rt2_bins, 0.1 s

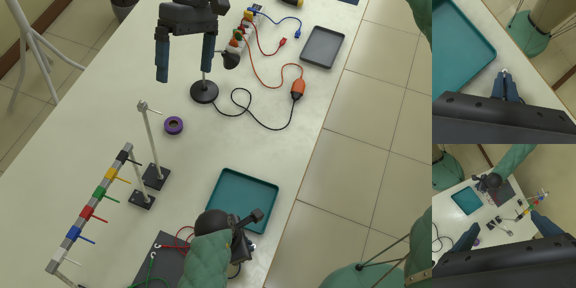R 743 -86 477, -6 55 -83, 41 78 48, 110. L 552 54 15, -36 -22 -90, -53 85 0, 5. Camera 527 398 1079, 16 -49 -86, -95 -31 0

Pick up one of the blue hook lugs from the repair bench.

0 127 130 127 135 130 124 0 128 128 134 127 128 128 243
